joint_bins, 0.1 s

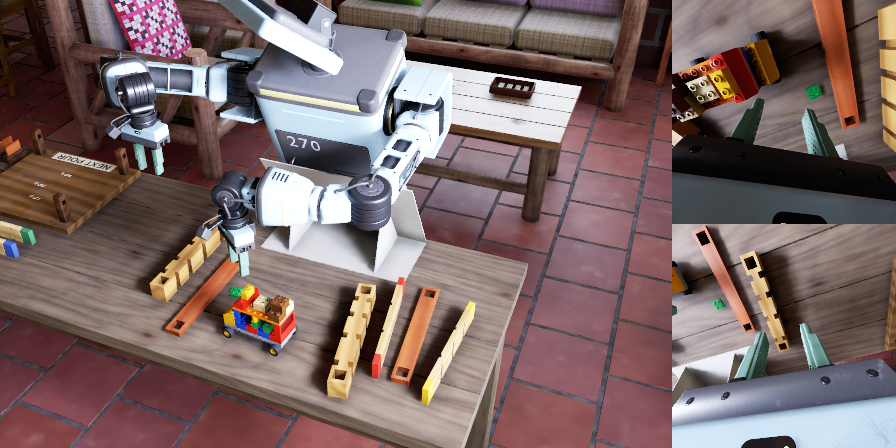R joints 127 71 -84 123 104 -104 -122, 383 -338 311, 1 -2 -100, -8 -100 1, 42. L joints 103 3 -86 83 80 -92 43, 467 -58 151, 1 -1 -100, -60 -80 0, 51. Torso joints 444. Base. Camera 1618 722 1244, -74 -34 -58, -40 92 -2

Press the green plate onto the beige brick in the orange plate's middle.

128 128 128 128 128 128 128 96 125 126 126 127 126 131 115 117 128 128 128 128
